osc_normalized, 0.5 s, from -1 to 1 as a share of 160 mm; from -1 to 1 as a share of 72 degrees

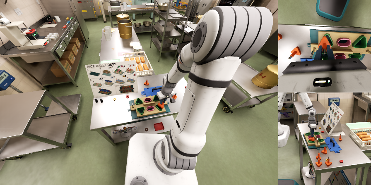R 409 -8 113, 1 0 -100, -38 92 0, 15. Camera -1 154 735, 62 3 -78, 5 -100 0

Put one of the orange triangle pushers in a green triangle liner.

[-0.012, 0.038, -0.001, -0.004, -0.001, -0.022, 0.79]
